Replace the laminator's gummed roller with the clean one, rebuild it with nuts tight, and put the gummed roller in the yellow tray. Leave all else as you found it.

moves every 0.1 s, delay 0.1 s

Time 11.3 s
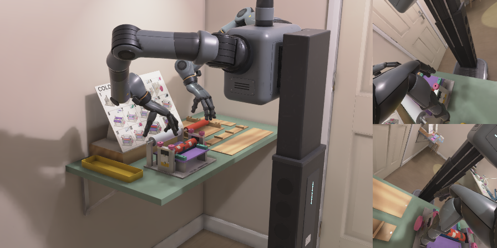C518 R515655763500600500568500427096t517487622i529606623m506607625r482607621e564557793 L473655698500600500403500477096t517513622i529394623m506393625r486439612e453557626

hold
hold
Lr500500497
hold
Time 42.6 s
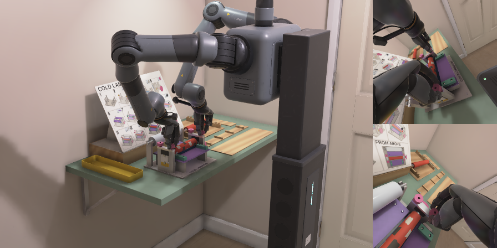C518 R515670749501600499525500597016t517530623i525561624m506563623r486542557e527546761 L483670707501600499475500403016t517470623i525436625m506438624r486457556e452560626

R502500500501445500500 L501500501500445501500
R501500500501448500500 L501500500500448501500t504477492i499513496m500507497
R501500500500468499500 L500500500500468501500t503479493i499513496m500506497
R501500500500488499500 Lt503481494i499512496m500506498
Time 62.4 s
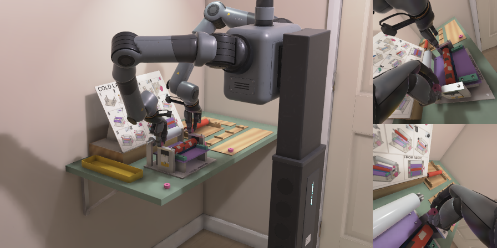C518 R503671758501600499516500599016t517530623i525563624m506562624r486543557e529549766 L472671716501600500485500401015t517469623i525437624m506438623r486457556e452563630

R500500502500449500500t502522493i499489497m500491497e509486507 L500499502500449500500t505472489i499515495m500510496e501501512
R500500501500469500500t503524491i499488496e509493508 L500500500499468501500t505473489i499514495m500508496e498511502
R500500502500489500500e507501509 L500500500499488501500t505474491i499513496m500508497e500508498
R499500502t502523492i499489496 Lt504477492m500507497
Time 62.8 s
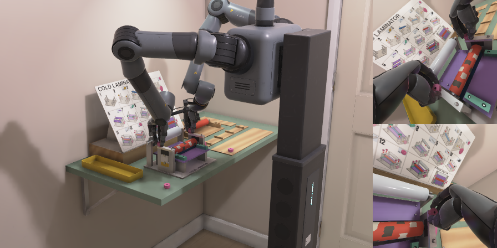C518 R504671758501600500457501590016t517530623i525562624m506562624r486543557e534545769 L472671716502600500543499410015t516470623i525437625m506438623r486457556e451560636

Rt502522492 Lt504478492i499513495
Rt502521493m500493497 L499501501500500501500t504479493i499512496m500506498
Rt502520493i499491497 Lt503483495i499510497m500505499
Rm500494497 Lt503485496i499509497m500503499
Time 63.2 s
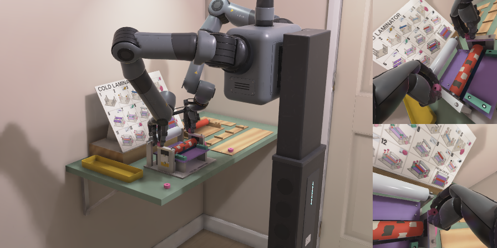C518 R503671758501600500457501590016t517530623i525562624m506562624r486543557e534545770 L472671716501600500543500410016t517470623i525437625m506439624r486457556e451560636

Rt502519494 Lt503482495i499510497m500505498
Rt501514496i500493498m500495498 Lt502486496i499508498m500504499
R500500501t500505499i500498500m500498500 L500500500500501500500t501495499i500503500m500501500e500502497
R500499501500502500500t500499500i500501500m500501500 L500499500500502500500t500501500i500499500m500499500e500503494
R500498500500505500500t500499500i500501500m500501500 L499499500500504500500m500499500e500502493
R500498500500510500500t500499500i500502500m500502500 L499498499500509500500t500502500i500498500m500498500e500497492
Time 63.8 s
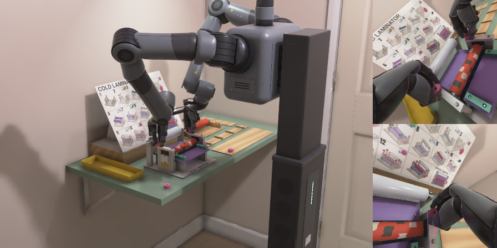C518 R503671758501600500460501592020t517527624i525564625m506563624r486543557e534545770 L471670716501600500540500409020t517472624i525435625m506437624r486457556e451561634

R499497501500527500500t500499500i500502500m500502500 L500497500500527500500t500502500i500498500m500497500
R499498501500545500500t500495500i501506500m500506500r500499501 L500498500500545500500t500505500i501495500m500494500r500501502
R499499501500553500500t501495500m500506500r500499505 L499499500500553500500t500505500m500493500r500501505
R500501501500555500500m500505500r500497507 L498500499500555500500m500495500r500501505
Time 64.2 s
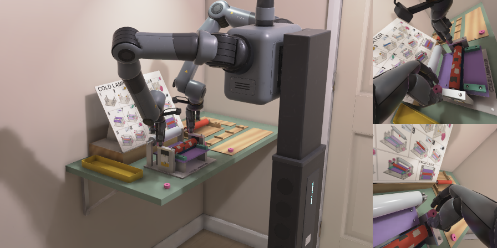C518 R503669758501600500516500599030t517523624i526569625m506569624r487542558e533551771 L472669716500600500485500401029t517477624i526430625m506431624r487458559e452561630

R501501501500555500500t500499500i500502500r500498507 L499500499500555499500t500501500r500501506
R502500501500554500500r500499505 L501500500499555499500r500501505
R502500501499554500500t500501500 L502500501499555500500r500501504
R502501501499554500500 L501500501500555500500
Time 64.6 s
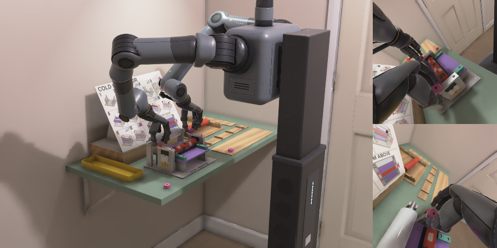C518 R503669758501600500577500563033t517522624i526571625m506571624r487540566e534560774 L471669716500600500423500436032t517478624i526429625m506429624r487460565e451565634

R502501501499554500500r500500501 L501499501500555499500r500500501
R501500501500554500500e516515514 L501499501499555499500
R502500501500554500500 L502499501499555500500
R502500500500554501500 L502500500500555501500
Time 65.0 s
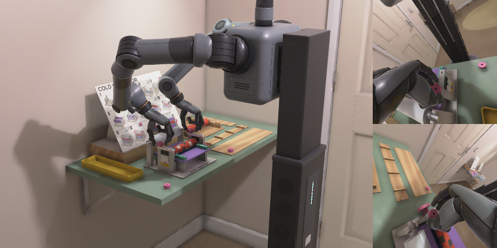C518 R503669758501600500599499486032t517522624i526571625m506571624r487540567e540568779 L472669716502600501401501513032t517478624i526429625m506429624r487460566e453569652

R502500499499554501500 L502500500500555501500
R502500499499554501500 L502499500499555501500
R502500499500554500500e539501521 L501499500499555501500
R501500499500554500500 L501500500500555501500e517486531
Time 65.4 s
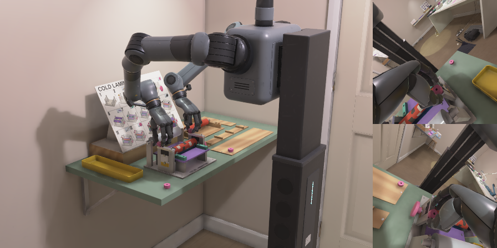C518 R504669758501600499549499413032t517522624i526571625m506571624r487540567e556572790 L472669716501600501450500587032t517478624i526429625m506429624r487460566e460568673

R501500498500554501500 L501500499499555501500
R501500498500554502500 L501499499500555501500
R501500498500554501500 L501500499500555500500
R500499498500555501500 L501499500500555500500
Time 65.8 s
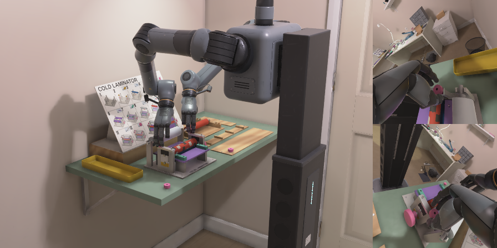C518 R504670757501600499480500402032t517522624i526571625m506571624r487540567e570570795 L472670715501600501519499598032t517478624i526429625m506429624r487460566e465562680

R499500497500555501500 L500500499500555501500
R499500497500554501500 L500500499500555501500e513472509
R498499496501554502500 L500499499500554500500
R497498496501554502500e475466495 L499499500500554500500
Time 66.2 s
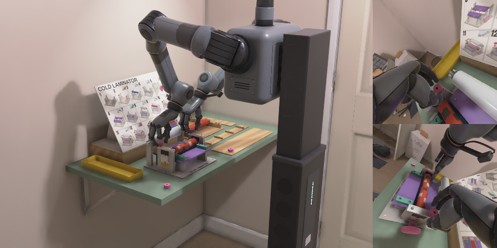C518 R504670757502600498414501448032t517522624i526571625m506571624r487540567e582565798 L472670715501600500585499552032t517478624i526429625m506429624r487460566e470552684

R497497499500554502500e481486496 L499499500501554500500
R501500502501551500500e495511500 L500500500501550500500
R504501502502532499500 L502500501500531500500
R505500501502511499500 L502500501500511501500
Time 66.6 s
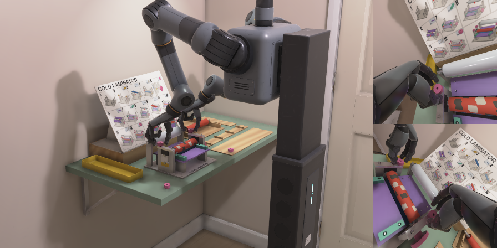C518 R503670757501600498403502524032t517522624i526571625m506571624r487540567e576560797 L472670715502600500597498477032t517478624i526429625m506429624r487460566e474540685

hold
hold
hold
hold
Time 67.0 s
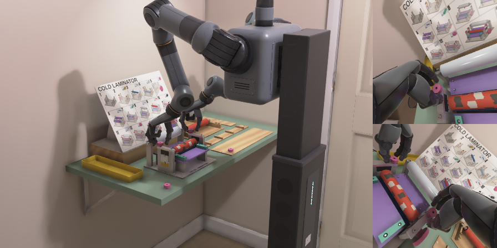C518 R503670758501600499403501525032t517522624i526571625m506571624r487540567e575560797 L472670715501600500597499475032t517478624i526429625m506429624r487460566e474540685

hold
R500500499
R500500499
hold
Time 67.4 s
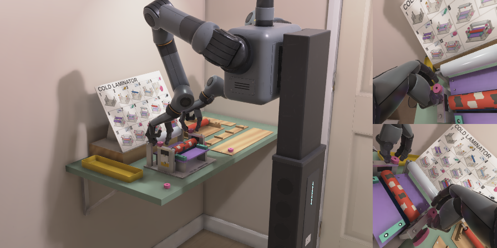C518 R504670757501600499403501525032t517522624i526571625m506571624r487540567e575560797 L472670715501600500597499475032t517478624i526429625m506429624r487460566e474540685

hold
R499501500t500506500i499495500m500495500e504506501 L500501501t500495500i499507499m500504500
R499503500500499500500e505509501 L500502501500499500500
Rt500505500i499494500m500495500 L500502501t500495500m500504500
R499501500t500504500i499494500m500495500 L500502501t500496500i500499500m500504500
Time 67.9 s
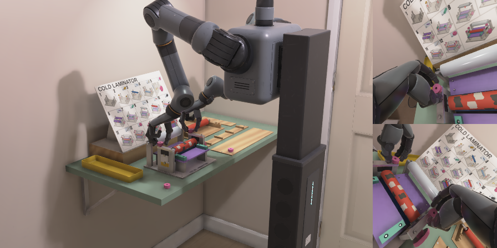C518 R503671757501600499403501524023t517527624i525567625m506567624r487540567e577562797 L472670716501600500597499476024t517474624i525434624m506432624r487460566e474541686

R499501500500499500500t500505498i500497499m500498499 L500501500500499500500t500496500i500499500m500504500
Rt502525491i499489496m500490495r500500498 Lt500501500m500499500
R500500500500498500500t505542479i498481492m500482491r500500497 L500500501500498500500t502480493i499511497m500508496r500500499
R500500501500493501500t507545474i498478490m500479489r500500497 L499500501500494500500t505462483i498520493m500517492r500500497
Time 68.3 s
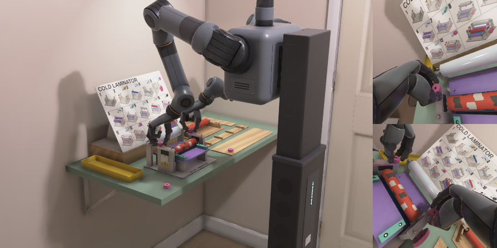C518 R503671757501600499403501523016t517530623i525562624m506564623r487540566e577562797 L472671716501600500597499478021t517472624i525434624m506435624r487460566e474542686

R498499501500475501500t507545474i498477490m500478489r500500497 L499500501500475500500t506456476i498524491m500521490
R497499501500456500500t507543476r500500497 L498500502500456500500t508454472i498526489m500521489r500500497
R498499501500447500500t506540479i498480492m500480491r500500497 L497500501500447500500r500500497
R498499501500445500500t506536483i499483494m500483493r500500497 L497500500500445499500t508459476i498523490m500519490r500500497
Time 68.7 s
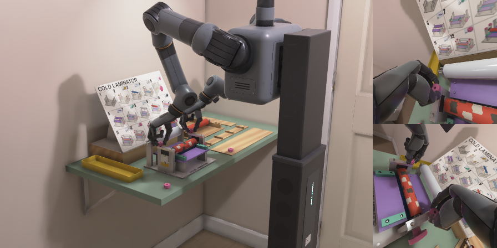C518 R503671757500600499402500478015t516531623i525561624m506563623r487540562e581561797 L472671716500600500597500522014t515468622i525436624m506437623r487460563e472548686

R498499501500445500500t505530487i499486495m500487494r500500497 L497500500500445499500t508464481i498520492m500517492r500500497
R498500500500444500500t504525490i499489496m500489495 L497500499500444499500t507469486i499516494m500514494r500500497
R498500500500444500500t502521493i499491497m500491496r500501498 L497500498500444499500t506474489i499514495m500511495
R498499499500445499500t501518494i499492497m500493497 L497500498500445500500t504477491i499513496m500510496r500499498
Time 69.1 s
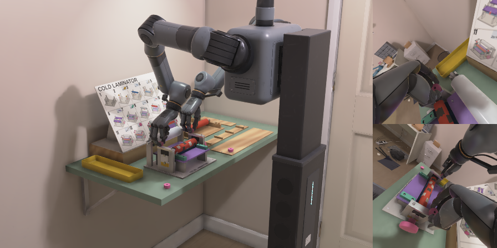C518 R503671757500600499450499413016t518531623i525562624m506563624r487540558e574566797 L472671716501600500549500587015t517468623i525436624m506437623r487460559e467560683

R498500498500445499500t501517495r500501499 L498500497500445500500t503479492i499512496m500509496
R498500498500445500500t501520494i499491497m500492497r500501499 L498500497500444500500t503479493m500508497r500499499e487518482
R498499498500445500500t502526490i499488496m500489495r500501499 L499500497500445499500t503477492m500508496r500499499
R499499498501444500500t503531487i499486495m500487494r500501499 L499500497500445499500t504473489i499514495m500510495r500499499
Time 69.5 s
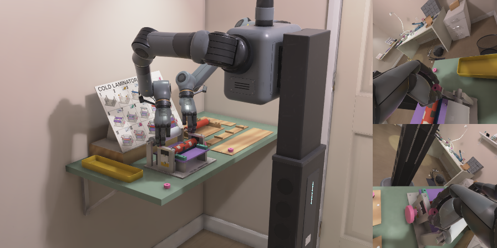C518 R503671757500600499529499404016t518530623i525562624m506563624r487542557e556569790 L472670716501600500470500595016t517469623i525436624m506438623r487459557e462568675

R499499497501444499500t503532487i499485495m500486494 L500500497500444500500t505470488i499515495m500512495r500499499
R499499497501444499500t503533486i499484494m500485494 L500500497500444500500t505469486i499516494
R500499497500445499500 L501500497500445499500t506466485i499518494m500514494e485500459
R500499497500445499500t502530487m500486494 L502500497500445499500t506467485
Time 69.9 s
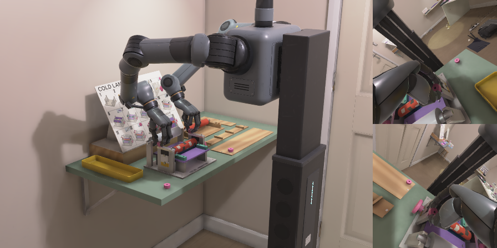C518 R503670758500600499586500448015t518531623i525563624m506563624r486543556e544569783 L471670716501600500414501552015t517469623i525436624m506438623r486457556e456571664

R501500497501444500500t501527489i499486495m500487494 L502500497500444500500
R501499497501444500500t501524491i499488496m500488495 L502500498500444500500t505469486i499516494m500512494
R501499497500445500500t501523492m500489496 L502500498500445500500t504471488m500511495
R501500498500445499500t500521492i499489496m500490496e488476484 L503500499501445500500t504473489i499514495m500510496
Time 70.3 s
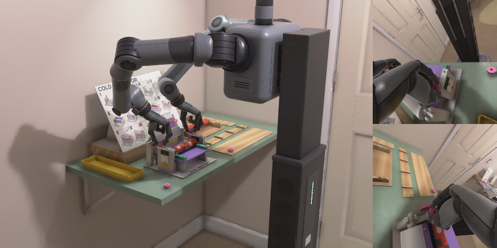C518 R503671757500600499596500528016t518531623i525563624m506563624r486543556e535563775 L471670716501600499404500472015t517469623i525436624m506438623r486457556e452569645

R502500499500445500500t500520493i499489497 L503500500501445500500t504474489
R502499499501444500500t500519493i499490497m500491496 L502500500501444499500t504474490i499513496m500509496
R502499499501444500500t501521493i499489497m500489496 L502500501500444499500t504475490
R501500500500444499500 L503500502500445500500e500480507
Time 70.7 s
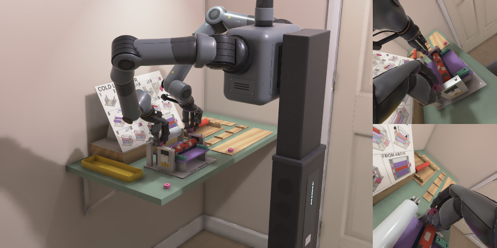C518 R503671757500600500535500593016t517531623i525563624m506564624r486543556e531550768 L472670716501600500465500406015t517469623i525436624m506438623r486457556e452562630

R501500500500445499500t501522492i499488496 L501500503501445500500
R500500500500449500500i499489496e504482498 L500500502500449500500e499511504
R500500500500468500500t501521493 L499500500499468501500
R500500500500488500500 L499500500499488501500
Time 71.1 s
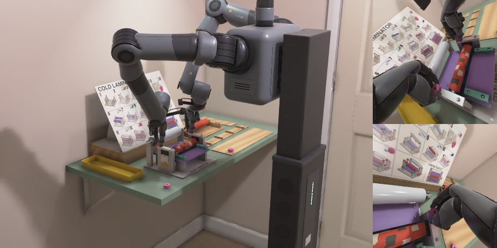C518 R503671757501600500467500594016t517531623i525562624m506564624r486543556e531544766 L472670716502600501534500406016t517470623i525437624m506438623r486457556e452562632

hold
Lt504473489i499513495
Rt502521493i499491497m500490496
hold
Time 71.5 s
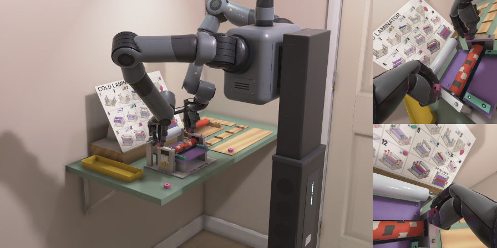C518 R503671758501600500457500590016t517531623i525562624m506564624r486543556e532543766 L472670716501600500543499410015t517469623i525436624m506438623r486457556e451563633

R500500501 Lt504471488i499515495m500510496
R500500502 Lt505470487i499516494m500511495
Lt505469487
hold
Lt504470487
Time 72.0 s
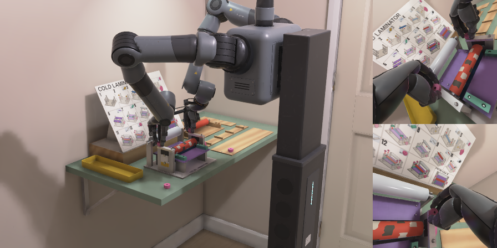C518 R503671758501600500457501590016t517530623i525562624m506563624r486543556e532543766 L472670716501600500543499410015t517469623i525436624m506438623r486457556e451563633

hold
R500500502500501500500t501511497i500495499m500495498 Lt502484495i499508498m500506498
Rt500501500i500499500m500499500 L499499501500501500500t501500500i500501500m500501500
R500499501500503500500t500499500i500501500m500501500 L499499500500503500500t500501500i500499500m500499500
R500498501500506500500t500499500i500502500m500502500 L499498500500505500500t500501500i500499500m500498500
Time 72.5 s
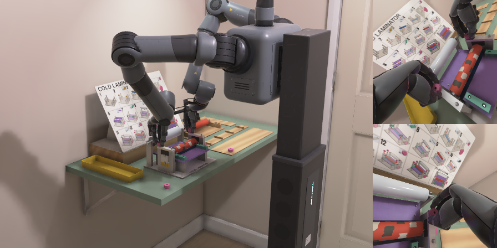C518 R503670758501600500458501591018t517529624i525563625m506564625r486543556e532543766 L472670716501600500542499409018t518471623i525435625m506438623r486457556e451563632

R500498501500518500500t500499500i500503500m500503500 L499497499500517500500t499501500i500498500m500497500
R500498501500536500500t500499500i500503500m500503500 L500497500500537500500t499501500i500498500m500497500
R499498501500549500500t500495499i501506500m500505500r500499504 L500499500500550500500t499506500i500495500m500495501r500501504
R499500501500554500500r500499505 L499500500500555500500t499506500m500495501r500501505
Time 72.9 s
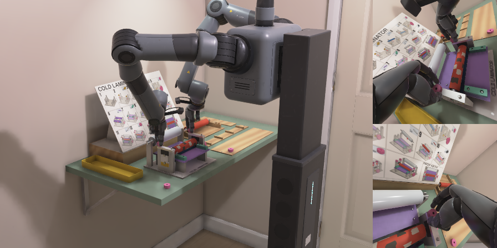C518 R503669758501600500506500600027t516525624i525567625m506568625r487542557e532548768 L472669716500600500495500400025t517474623i525432625m506433624r487458557e452561630

R500501502500555500500t501496499m500503500r500500506 L499500500500555499500r500500506
R501501502499555500500t500499500r500499506 L500500500500555499500t500501500m500498500r500501505
R501500501499554500500 L502500500500555499500r500501505
R502500501499554500500r500499503 L502500500499555500500m500499500
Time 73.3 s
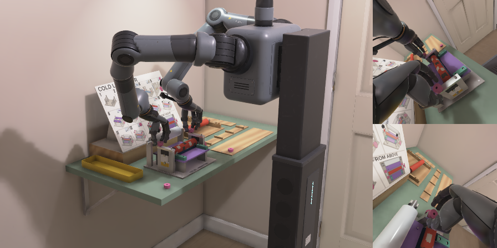C518 R503669758501600500578500563033t517522623i526571625m506571625r487541565e533559773 L471669716501600501423501436032t517478623i526429625m506430624r487459564e451564638

R502500501500554500500e511519513 L502500501499555500500
R502501501500554500500r500500501 L502500501499555500500
R502501500499554500500 L501500500500555500500
R502500500499554500500 L501499500499555500500r500500501
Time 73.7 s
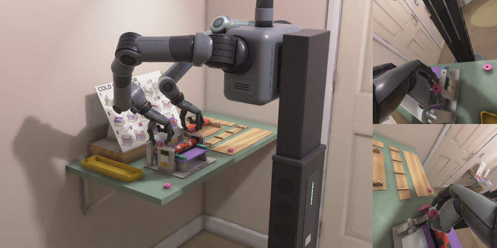C518 R503669758501600499599499486033t516522623i526571625m506571625r487541566e540567779 L471669716501600501401501512032t517478623i526429625m506429624r487459566e454567656

R502500500500554500500 L502499500499555500500
R502500500500554501500e531505522 L502500500499555500500
R502500499500554501500 L502500499499555500500
R502500498500554501500 L502500500500555501500
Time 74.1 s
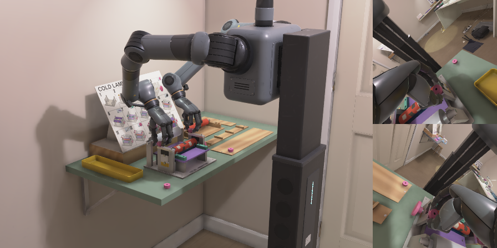C518 R503669758501600499566499425033t516522623i526571625m506571625r487541566e549569786 L472669716502600501433501574032t517478623i526429625m506429624r487459567e459567669

R502500498500554501500 L502500499500556501500
R501500498500554501500e544494517 L501500499500555501500e518479525
R500500498500555501500 L501500499500555501500
R500500498500554501500 L501499499499555501500
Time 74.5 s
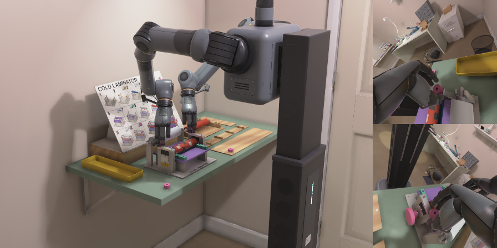C518 R504669758502600499479500402033t516522623i526571625m506571625r487541566e571567796 L472669716501600501519499598032t517478623i526429625m506429624r487459567e467558683

R500500497500554501500 L501499499499555501500
R500499497500555502500 L500500499500555500500
R499499497501554502500 L500500499500554500500
R498499497501554501500 L499499499500554500500
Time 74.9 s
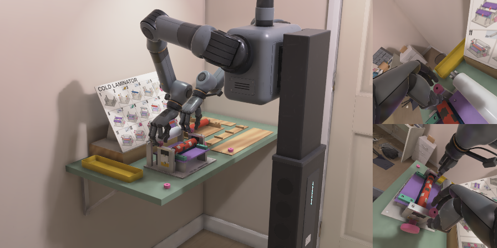C518 R504670757502600499414501449033t516522623i526571625m506571625r487541566e581562798 L472669715501600500586499552032t517478623i526429625m506429624r487459567e472548686

R497498498500554502500e490489498 L499500499501554500500
R498498500501554501500e501512501 L500500500501554500500
R503500501502542499500e506523502 L502500501500542500500
R505501500502520499500 L502499501500520501500
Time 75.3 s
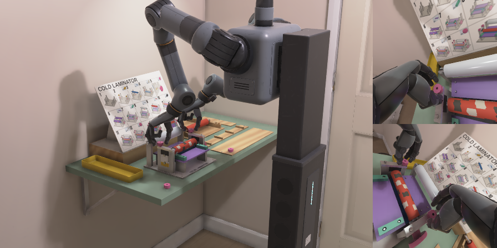C518 R503670757501600498401502515033t516522623i526571625m506571625r487541566e579561797 L472669715502600500599498485032t517478623i526429625m506429624r487459567e476541687

hold
R499499500501500501500
hold
hold
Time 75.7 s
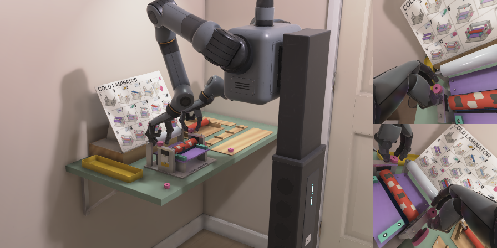C518 R503670758501600499403501525033t516522623i526571625m506571625r487541566e580565798 L472669716501600500597499475032t517478623i526429625m506429624r487459567e477539687

R501500499
Rt500502500i500498500m500497500 Lt500498500i500503500m500502500
R500502499t500508500i500495500m500495500 L500502501t500492500i500505500m500504500
R498503499500499500500t500509500m500495500 L499503501500499500500t500496500m500504500e494505497
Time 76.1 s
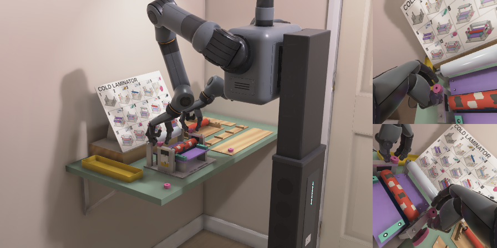C518 R504670757501600499403501525028t516525623i525569625m506568625r487541566e580565798 L472670716501600500597499475027t517475623i525431625m506431624r487459567e477539687

Rt500504500i500495500m500495500 L499503501t500496500i500505500m500504500e491506494
R499501499500499500500t500498500i500495500m500495500 L499502501500499500500t500497500i500505500m500504500e492505494
R499501500500499500500t502512497i500495499m500495498r500500499 Li500502500m500504500e495503496
R500501500500499500500t504530488i499487495m500488494r500500497 L500500500500499500500t501492498i500505499m500503499r500500499
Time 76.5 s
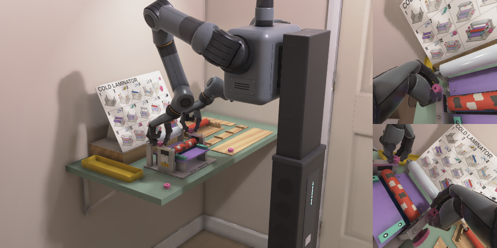C518 R503671757501600499403501524019t516528623i525563625m506563625r487541566e580565797 L472670716501600500597499477020t517472624i525436625m506436624r487459567e474541685

R500500500500498500500t506544477i498480491m500481489 L501500500500498500500t503471489i499515495m500512495r500500497
R500500501500494500500t506543477m500481490r500500497 L500500501500494500500t506456476i498524490m500520489
R499499502500475500500t505537482i499483493m500483492r500500497 L499500501500475500500t507458478r500500497
R498499502500456500500t506539480i499481492m500482491 L498500501500456500500t507464483i498522492m500518492r500500497
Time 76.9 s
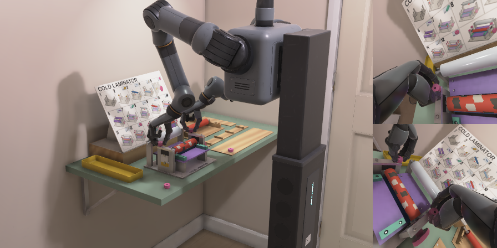C518 R503671757501600499401501515015t516531623i525562624m506563624r487541563e580565798 L472671716501600500599499485015t515469623i525437625m506438623r487459564e474542685

R498500502500447500500i499482493r500500497 L498500501500447499500t506467485i498520492m500516493r500500497
R498500502500445500500t505534484i499485494m500485492 L498500500500445499500t506468486i498519493m500515494r500500497
R498499501500445500500t504530487i499487495m500487494r500501497e483503498 L498500500500444499500t505472489i499516494m500513494r500500497
R498499501500444500500t503527489i499488496m500488495 L498500499500444499500t504478493i499513496m500510496
